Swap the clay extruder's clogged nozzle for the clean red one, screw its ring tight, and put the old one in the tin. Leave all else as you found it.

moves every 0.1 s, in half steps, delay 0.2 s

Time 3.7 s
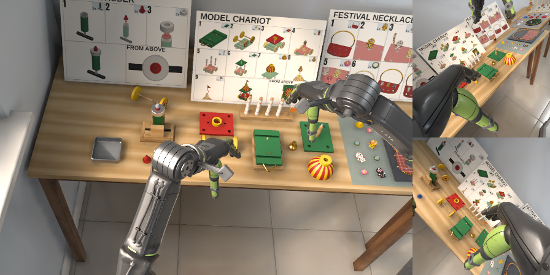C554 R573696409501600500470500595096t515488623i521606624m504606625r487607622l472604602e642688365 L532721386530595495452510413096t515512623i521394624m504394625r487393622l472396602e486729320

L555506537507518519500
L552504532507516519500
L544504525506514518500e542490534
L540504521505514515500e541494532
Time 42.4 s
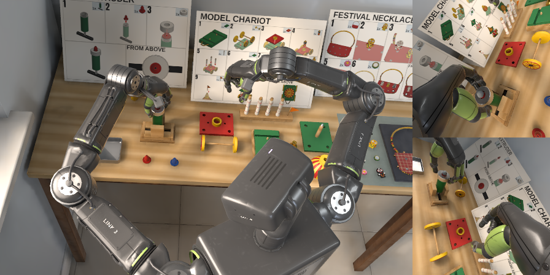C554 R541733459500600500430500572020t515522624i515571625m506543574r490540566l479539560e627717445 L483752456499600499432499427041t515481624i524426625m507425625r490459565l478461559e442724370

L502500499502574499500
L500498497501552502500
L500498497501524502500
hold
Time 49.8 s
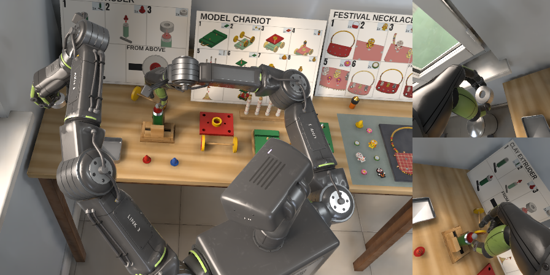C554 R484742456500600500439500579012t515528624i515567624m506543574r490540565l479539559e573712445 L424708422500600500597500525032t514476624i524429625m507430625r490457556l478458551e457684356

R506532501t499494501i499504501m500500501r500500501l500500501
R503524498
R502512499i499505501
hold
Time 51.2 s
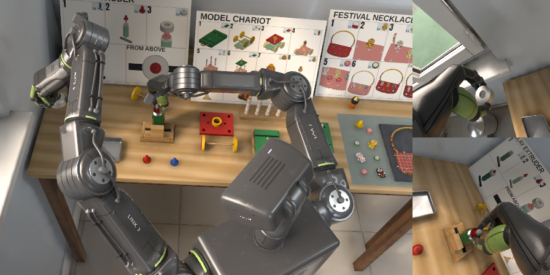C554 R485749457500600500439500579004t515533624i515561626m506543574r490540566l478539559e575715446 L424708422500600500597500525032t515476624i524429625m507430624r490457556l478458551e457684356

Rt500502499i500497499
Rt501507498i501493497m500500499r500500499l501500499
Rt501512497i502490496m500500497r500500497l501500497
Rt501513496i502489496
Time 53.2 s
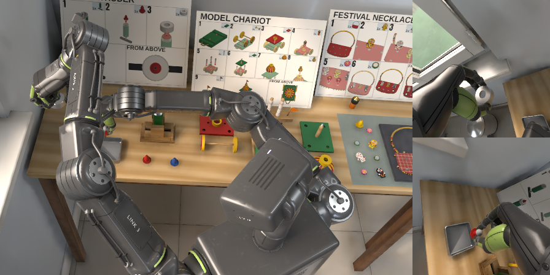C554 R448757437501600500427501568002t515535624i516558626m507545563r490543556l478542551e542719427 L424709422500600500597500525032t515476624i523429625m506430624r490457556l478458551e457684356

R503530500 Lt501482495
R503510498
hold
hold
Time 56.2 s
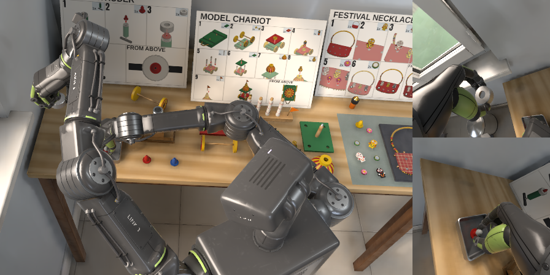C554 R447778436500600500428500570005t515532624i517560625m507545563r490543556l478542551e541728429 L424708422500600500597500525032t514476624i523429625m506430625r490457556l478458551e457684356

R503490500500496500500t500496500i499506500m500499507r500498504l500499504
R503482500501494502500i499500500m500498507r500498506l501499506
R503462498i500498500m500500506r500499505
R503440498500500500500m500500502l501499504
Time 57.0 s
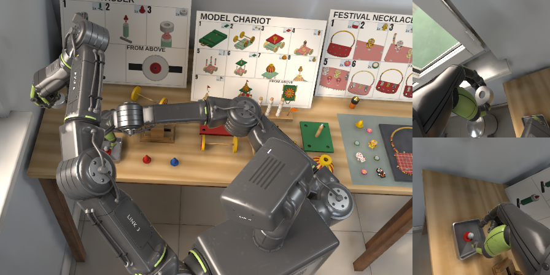C554 R447762436500600500426500568017t515524624i515570625m506543574r490540565l479539559e542719427 L424709422500600500597500525032t514476624i523429625m506430625r490457556l478458551e457684356

R563426490500510500500
R589454485500514500500 Lt503481495
R602484482500516500500
R601512481499516498500
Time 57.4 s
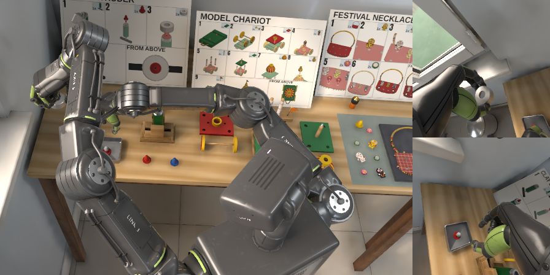C554 R456744434500600500430500571017t515524624i515570625m506543574r490540566l478539560e551709431 L424709422500600500597500525032t514476624i523429625m506430625r490457556l478458551e457684356

R583548484499514498500
R559578488499510498500
R534596492
R513590497
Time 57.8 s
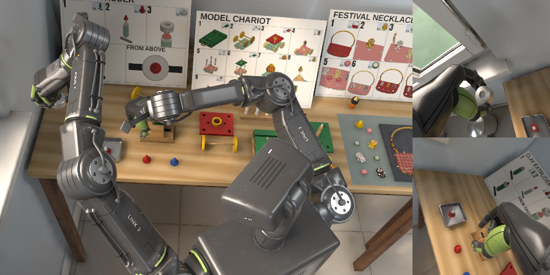C554 R475750431499600500438499578017t515524624i515570625m506543574r490540566l478539560e564709439 L425708422500600500597500525032t514476624i523429625m506430625r490457556l478458551e457684356

R504570499
R503546498
R503520498
hold
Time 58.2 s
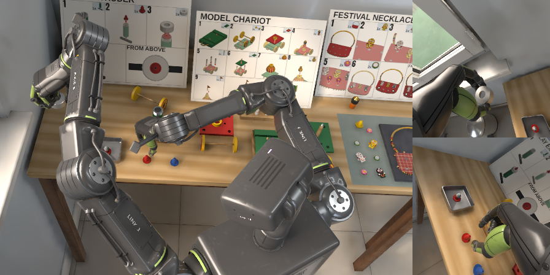C554 R478768430500600500439500579017t515524624i515570625m506543574r490540566l478539560e563716442 L424709422500600500597500525032t514476624i523429625m506430625r490457556l478458551e457684356

hold
R503508500t500501500i500499500
R503520500t500505499i500496499m500500499r500500499
R503528500t500503500i500497500m500501500r499500500
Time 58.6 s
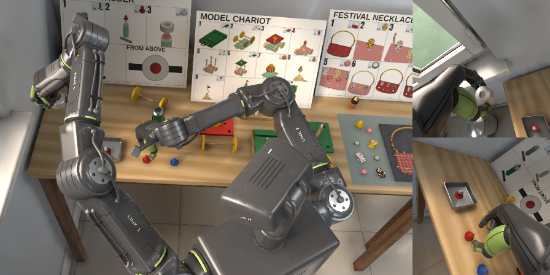C554 R478769430500600500439500579017t515524624i515570625m506543574r490540566l478539560e563717442 L424708422500600500597500525032t514476624i523429625m506430625r490457556l478458551e457684356

R502532499t500503500i500497500r499500500
R502528499t500500501m500500501r500500501
R503522498t500503499i500497499m501500500r501500500
R502510499t499500500i499500500
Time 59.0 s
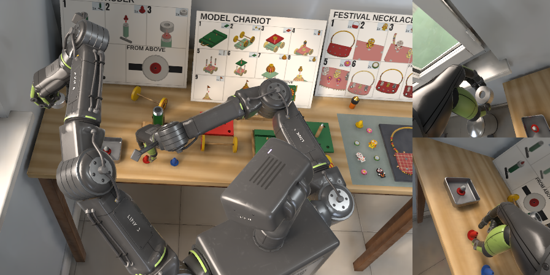C554 R478776430500600500439500579012t515528624i516567625m506544574r489540566l478539560e563720443 L424709422500600500597500525032t514476624i523429625m506430625r490457556l478458551e457684356

R502502499
Rm499500500
Rt500499500m499500500
R503498500t500505500i500496500
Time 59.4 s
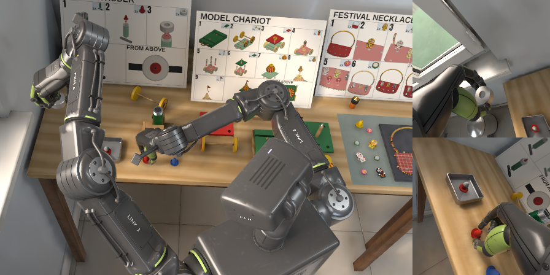C554 R478778430500600500439500579012t515528624i515566625m506544574r491540566l478539560e563721443 L424709422500600500597500525032t514476624i523429625m506430625r490457556l478458551e457684356

hold
Ri500495500
Rt500504500i500495500
Rt500504500i500495500
Rt500504500i500495500
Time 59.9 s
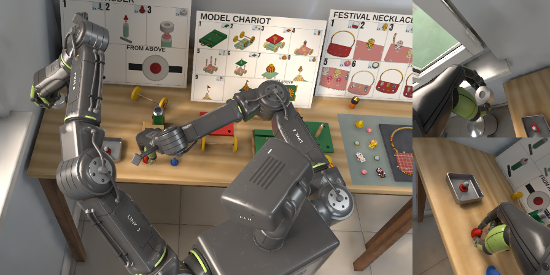C554 R478778430500600500439500579005t515533624i515562625m506544574r491540566l478539560e563721443 L424709422500600500597500525032t514476624i523429625m506430625r490457556l478458551e457684356

Rt500501500i500498500
Rt501505498i501494498
Rt501510496i502490496m500500497r500500497l500500497
Rt501512496i502489496l501500497
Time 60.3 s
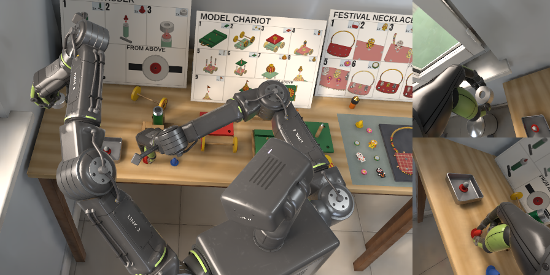C554 R478778430500600500439500579003t515534625i515560626m506544574r491540566l478539560e563721443 L424709422500600500597500525032t514476624i523429625m506430625r490457556l478458551e457684356

R502496499m500500497r500500497
R502480499m500500497r500500497l501501498
R503460500t501508498i501493498m500500497l501500498
R503434500t501505499i500496499m500500497r499500497l500500498
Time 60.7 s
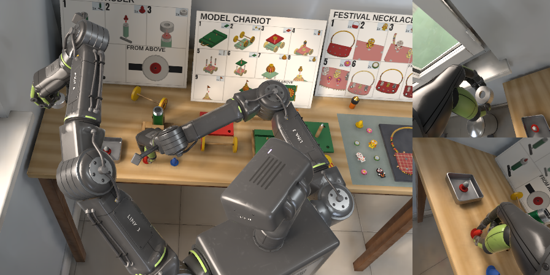C554 R478778430500600500439500579001t515535624i516558625m506544571r491540563l479539557e563721443 L424709422500600500597500525032t514476624i523429625m506430625r490457556l478458551e457684356

R502412499m500500497r499501498l500500498
R502400499
R502394503r500502499l500501499
R509398521
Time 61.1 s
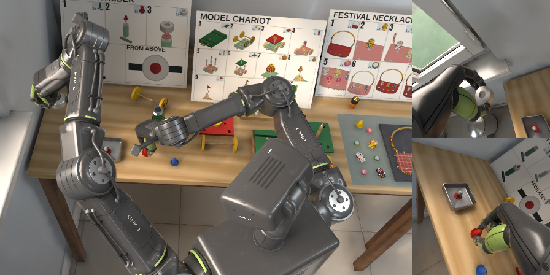C554 R478763430500600500439500579002t515534624i516559626m506544567r490540559l479540554e564712441 L424709422500600500597500525032t514476624i523429625m506430625r490457556l478458551e457684356

R514408542
R521434567
R526458586
R526480593
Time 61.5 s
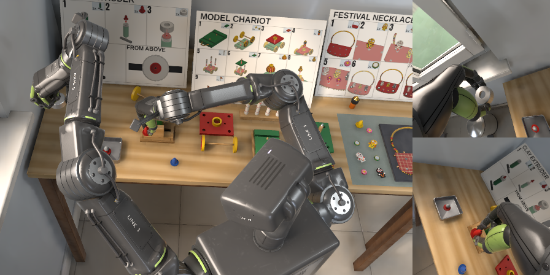C554 R479742437500600500439500579002t515534624i516559626m506544567r490542559l479541553e569705440 L424709422500600500597500525032t514476624i523429625m506430625r490457556l478458551e457684356

R523496586
R516516553t501506498i501494498
R509528521t501505498i501495498
R504520502
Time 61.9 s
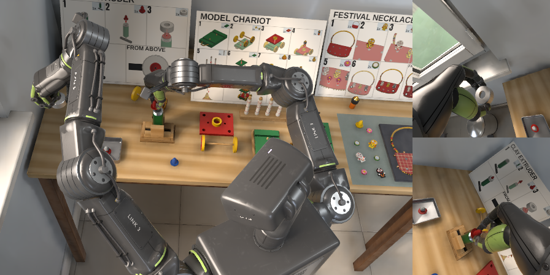C554 R484740455500600499439501579002t515534624i516559626m506544567r490542559l479541553e575708444 L424709422500600500597500525032t514476624i523429625m506430625r490457556l478458551e457684356

R502506499
Rt500505499
R502498499r500500501l500500501
hold
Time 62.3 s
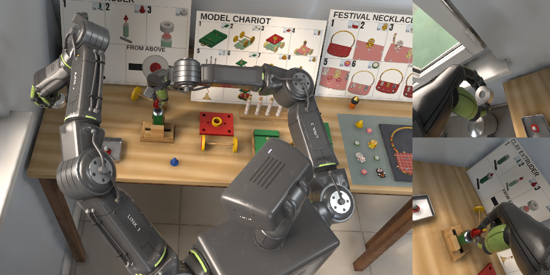C554 R485743457500600500439500579002t515534624i516559625m506544566r490542559l479541553e575710444 L424708422500600500597500525032t514476624i523429625m506430625r490457556l478458551e457684356

R503502498
R503506498
R503510498
R502510496
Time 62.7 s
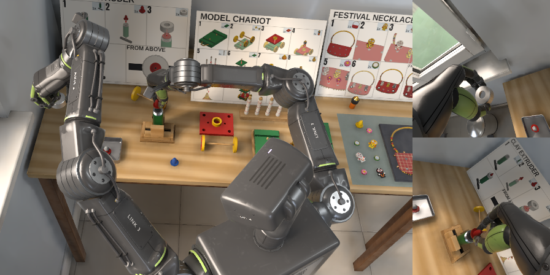C554 R485744457500600500439500579002t515534624i516559625m506544566r490542560l478541554e575710445 L424708422500600500597500525032t514476624i523429625m506430625r490457556l478458551e457684356

R503508498
R503508500
R504508505 Lt501481495m501508497
R504508505
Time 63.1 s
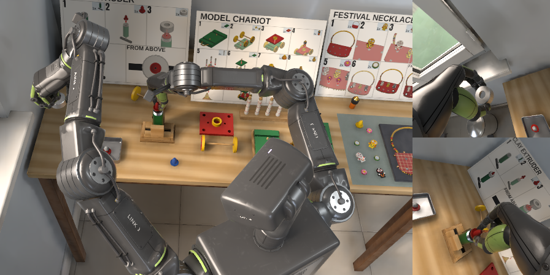C554 R485747456500600500439500579002t515534624i516559625m506544566r490542560l478541554e576711445 L424709422500600500597500525032t514476624i523429625m506430625r490457556l478458551e457684356

R504508505
R501508502
R502506499
R502504499
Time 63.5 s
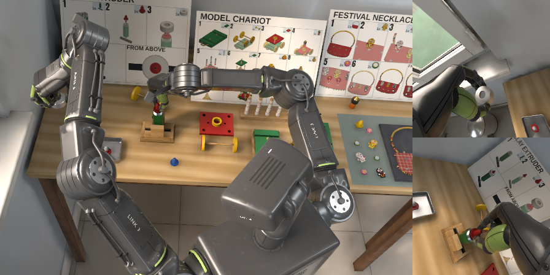C554 R485749457500600500439500579002t515534624i516559625m506544566r490542560l478541554e576712446 L424709422500600500597500525032t514477624i524429625m507430624r490457556l478458551e457684356

Rt501507498
R503498500t502508498i501494498r500500499l501500499
Rm500500499r500500498
Rm500501498l500500498
Rt501508498r500501498
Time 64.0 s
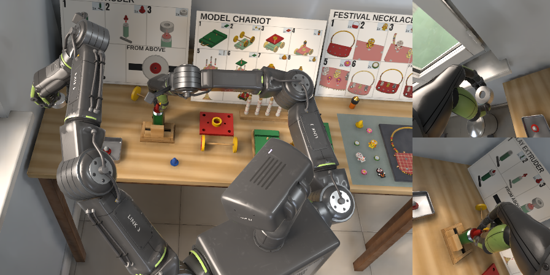C554 R485749457500600500439500579002t515534624i516559625m506544566r490542560l478541554e576712446 L424708422500600500597500525032t514477624i524429625m507430624r490457556l478458551e457684356

hold
Lt503481495
R502498499500502500500t500504499i500497499
R502498499500504500500t500499500i500499500r500499500
R502498499500506500500t500498500i500502500
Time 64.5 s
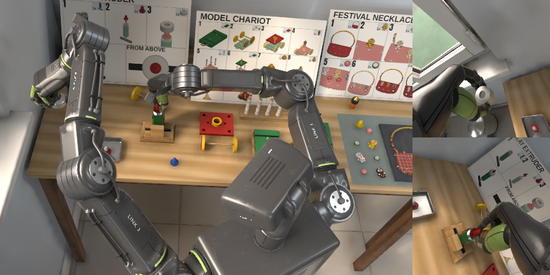C554 R485749457500600500439500579002t515535624i516559625m506545565r490543557l478541552e576712446 L424709422500600500597500525032t514477624i524429625m507430624r490457556l478458551e457684356

R503498500t500496500i500504500
R503496500t500491500i499510500m500500502r500500502l500500502
R502494499t500490500i499510500m500498504r500498503l500500503
R502490499501496502500t500494500i499506500m500499503r500499506l500499503 L510502503
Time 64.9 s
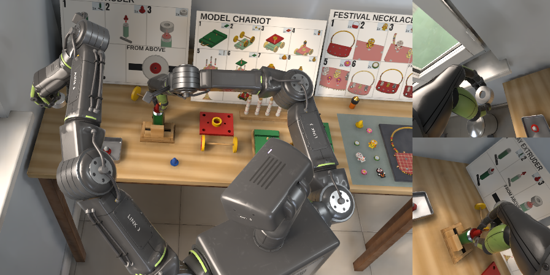C554 R485749457500600500441501581007t515531624i516562625m506545565r490542557l478541552e575712445 L424709422500600500597500525032t515477624i524429625m507431624r490457556l478458551e457684356

R502490499501494502500i500501500m500498505r500500504l501498503 L524508509
R503480498500496500500t500501500r500500504l501498503 L545518523500498500500
R503460498m500499504l501499503 L567528535500496500500
R520448500500498500500r500500502 L580536542500496500500
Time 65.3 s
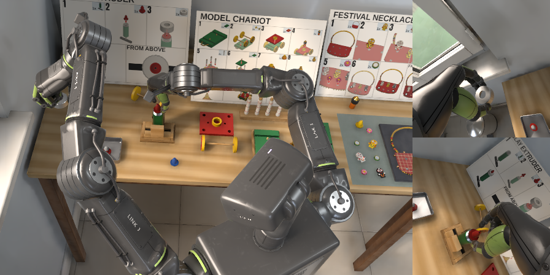C554 R485748457500600500439500580018t515524624i515570625m506543569r490541563l478540556e576712445 L426710423500600500597500526032t515477624i524429625m507431624r490457556l478458551e458684356

R548446501m500501502r500500502 L587540544500496500500e537508545
R575458503500496500500l500501501 L591542546500496500500e543510550
R595476503500494500500 L591542546500496500500e545516552
R605488503500494500500m500501501 L589542548499496498500m499507497
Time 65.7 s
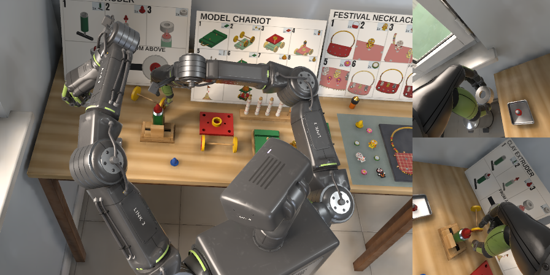C554 R491737458500600500438500579016t515525624i515569625m506543573r491540566l479538559e584707445 L444719434500600500596500529032t515477624i524429625m507431624r490457556l478458551e466686367

R605492503500494500500 L586542547499496498500
R602494502500494500500 L585542546500496500500
R602494502499494498500 L584542544500496500500t502478494i498512497m500508497
R601492501499494498500 L583542542502496499500t502479494
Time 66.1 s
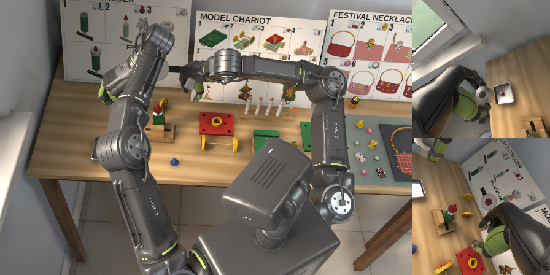C554 R514735459499600500435499576017t515525624i515569625m506544574r491540566l479539559e606710448 L464728444500600499595500532032t515477624i524429625m506431624r490457556l478458551e477692379

R596492500502494499500 L577544542502496499500e578542549
R578494500502494499500 L557544532500496500500t503475493i499514497m500510497e564542537
R556494500499496498500 L532540516t502477493i499513497m500509497e523534523
R530496497 L507530502t502479494i499512497m500508497e494520509
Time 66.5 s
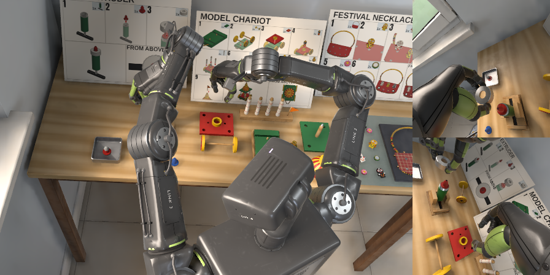C554 R535734459499600501431499573017t515525624i515569625m506544574r491540566l479539559e625715445 L481738454500600500594500535032t515476624i523429625m507431624r490457556l478458551e491701389

R509496496 L498514497
Lt502480495m499508498
L500496497
L500496497t502481495i498511498m500507498
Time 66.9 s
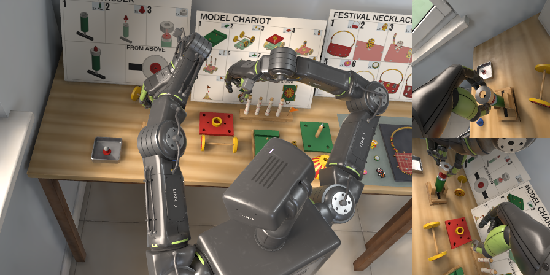C554 R541734459500600500430500572017t515525624i515569625m506544574r491540566l479539559e628716443 L483744456500600500594500535032t515476624i524429625m507431624r490457556l478458551e490703390

hold
hold
R495498496 L495498494t502483496
Li499510497m500506498
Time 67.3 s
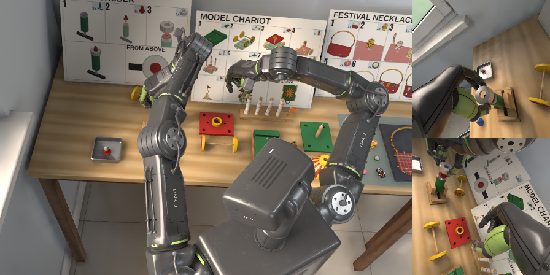C554 R542734459500600500431500572017t515525624i515569625m506544574r491540566l479539559e628716443 L484744456500600500594500535032t515476624i524429626m507430624r490457556l478458551e491703390

hold
L499496498t501484496
hold
L499500496t502481495i498510498m499507498
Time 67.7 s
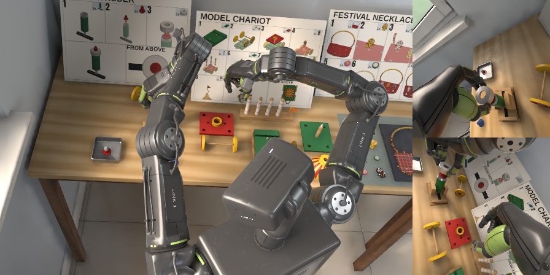C554 R541734459500600500431500572017t515525624i515569625m506544574r491540566l479539559e628716444 L483744455500600500594500535032t515477624i524429625m507430624r490457556l478458551e490703390

L500508493
L501514492
L500516493e484510502
L499518496t502481495i499512497e485514504
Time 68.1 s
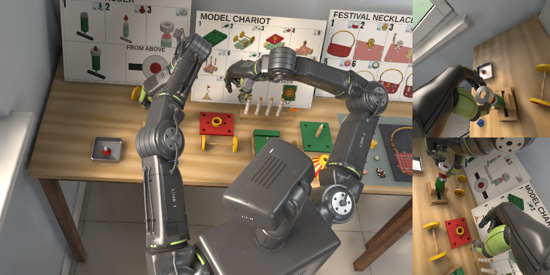C554 R541734459500600500431500572017t515525624i515569625m506544574r491540566l479539559e628716444 L483745455500600500594500535032t515476624i523429625m506430624r490457555l478458551e488703390

L500518497e489514506
L500514497e491512504
L499512496e492512503
L499514496e494510502
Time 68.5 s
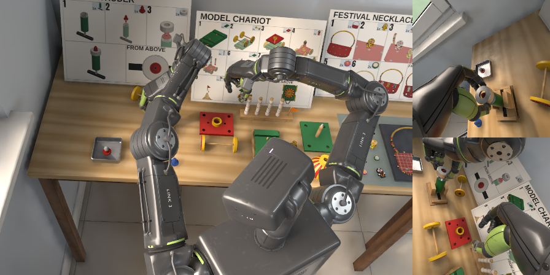C554 R541734459500600500431500572017t515525624i515569625m506544574r491540566l479539559e628715444 L483749455500600500594500535032t515476624i524429625m506430624r490457556l478458551e485705390

Le497508502
Lt502477494i498513497m500510497
Lt502473492i498516496m500511496
Lt503470490i498517496m500513495
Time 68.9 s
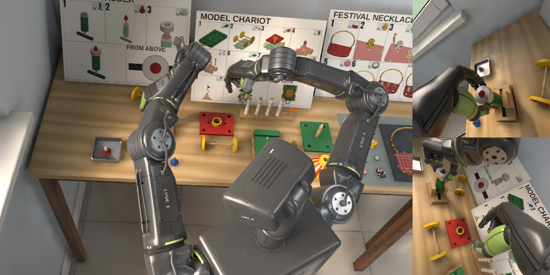C554 R541734459500600500431500572017t515525624i515569625m506544574r491540566l479539559e628716444 L483750454500600500594500535032t515476624i524429625m506430624r490457556l478458551e484706391

hold
L500502500t503471490
L500500500t503472491m500512496
L500500500t503474492i498516496m500511496
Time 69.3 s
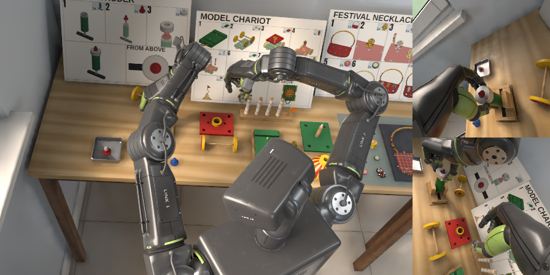C554 R541734459500600500431500572017t515525624i515569625m506544574r491540566l479539559e628716444 L483750455500600500594500535031t514476624i523429625m506431624r490457556l478458551e484706391

Lt503475492i498515496m500510496
Lt502477494i498513497m500509497
L500504497t502479494m500508497
L500506500t502480494i499512497
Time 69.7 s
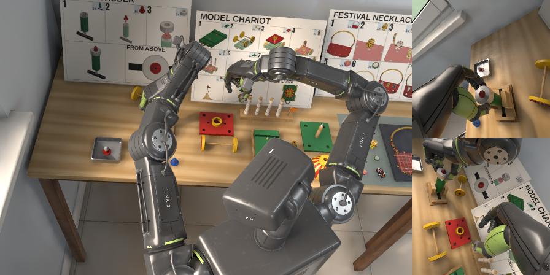C554 R541734459500600500431500572017t515525624i515569625m506544574r491540566l479539559e628716444 L483750455500600500594500535031t514476624i523429625m507430624r490457555l478458551e485707391

L500508500t502481495
Lt503479494i498513497m499509497
Lt504475493i498515496m499511496
Lt504474492m499512496
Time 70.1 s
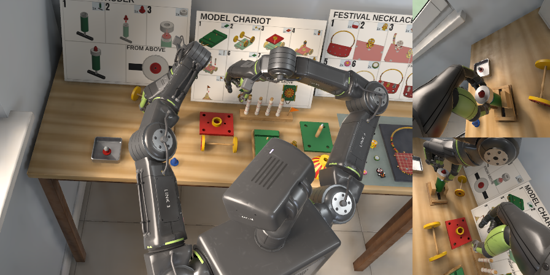C554 R541734459500600500431500572017t515525624i515569625m506544574r491540566l479539559e628716444 L483751455500600500594500535032t514476624i524429625m507430624r490457556l478458551e485707391

L500506497i498516496
Lt504473492
hold
hold
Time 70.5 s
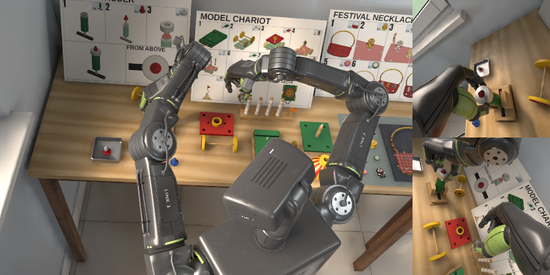C554 R541734459500600500431500572017t515525624i515569625m506544574r491540566l479539559e628716444 L483751455500600500594500535031t514476624i523429625m506430624r490457556l478458551e485707391

L502504499
L502500499t504475492m500511496
L502500499500506500500
L502500499500510500500
L500500497500512500500t503478494i499514496m500509497
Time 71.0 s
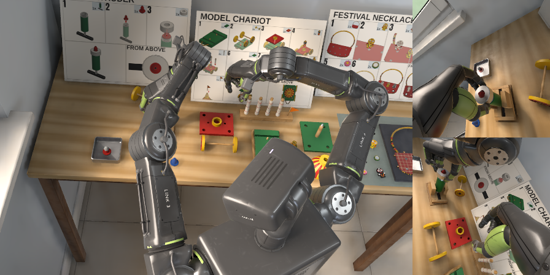C554 R541734459500600500431500572017t515525624i515569625m506544574r491540566l479539559e628716444 L483750455500600500594500535031t514476624i523429625m506430624r490457555l478458551e485707391

L500500497500514500500t502484496i499511497m500506498e485502497
L500502497500514500500
L500504497500510500500t502485496
L500502497502506499500t502483496i499510498e490504500
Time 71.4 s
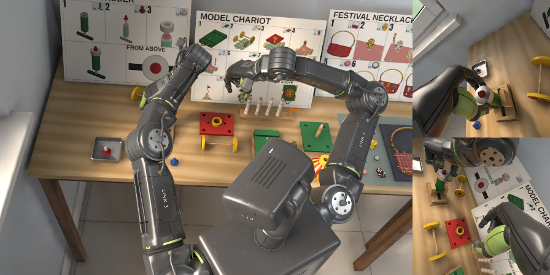C554 R541734459500600500431500572017t515525624i515569625m506544574r491540566l479539559e628716444 L484751455500600499597500525032t515476624i524429625m506431624r490457556l478458551e482706390

Lt502478494i498513497m500508498e491508502
Lt502473492i498516496m500510497
L499502498500500500500t502469489i498517495m500512496
L499502498500502500500
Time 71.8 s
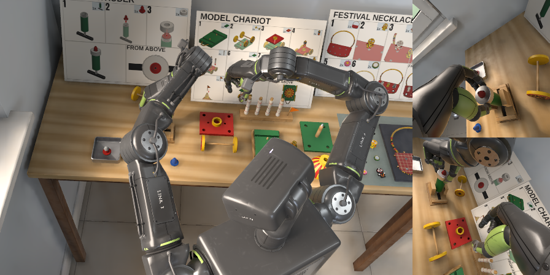C554 R541734459500600500431500572017t515525624i515569625m506544574r491540566l479539559e628716444 L484752455500600500598500522032t515476624i523429625m506431624r490457556l478458551e480707390

L499502498500518500500t503470490
L499500498500538500500t503471490m500511496
L498500497502562499500t503472491i499516496
L498502497502582499500t503474492i499515496m500510497
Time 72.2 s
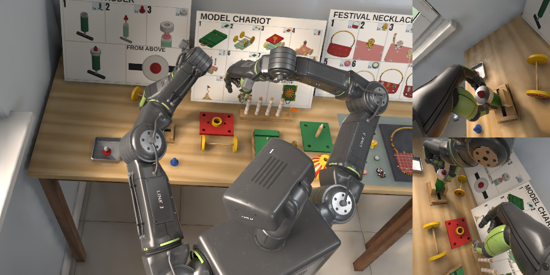C554 R541734459500600500431500572017t515525624i515569625m506544574r491540566l479539559e628716444 L484752455499600500599501513031t514476624i523429625m506431624r490457556l478458551e477706388

L498500497502592499500t503476493i499514497m500509498
L498500497500594497500t502477493i498513497m500508498
L496500498500594497500t502478494
L497500500502594499500t502480494i498512497m500508497
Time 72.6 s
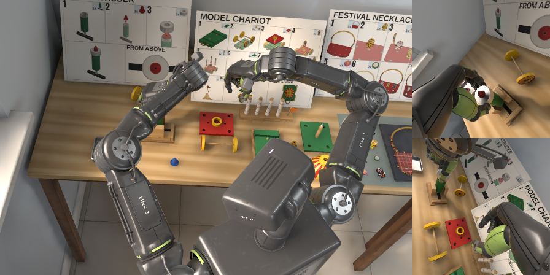C554 R541734459500600500431500572017t515525624i515569625m506544574r491540566l479539559e628716444 L483752455500600500588500453031t514476624i524429625m506431624r490457555l478458551e460704378

L499500498502594499500t502480495m500507498
L498500497502594499500
L497500500502594499500t502477493i499514496m500509497
L497500500502592499500i499514497
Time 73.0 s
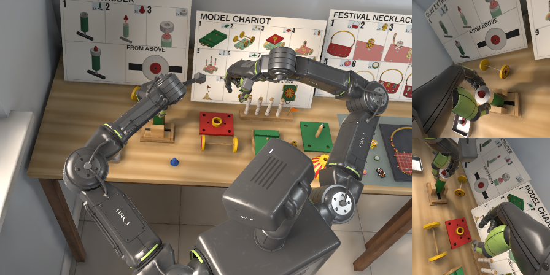C554 R541734459500600500431500572017t515525624i515569625m506544574r491540566l479539559e628716444 L483752456500600499537499407032t514476624i523429625m506431624r490457555l478458551e445711369

L497500500503594500500t502476493
L497502500503594500500t502475492m500509497
L497502500502594499500i498514496
L497502500500594500500
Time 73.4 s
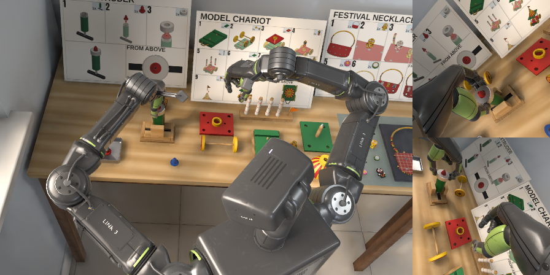C554 R541734459500600500431500572017t515525624i515569625m506544574r491540566l479539559e628716444 L483752456500600500469500405031t515476624i524429625m507431624r490457555l478458551e440722368

L498502501501594502500t502477493
L500502500501594502500
L500502500500582500500
L500502497500566500500
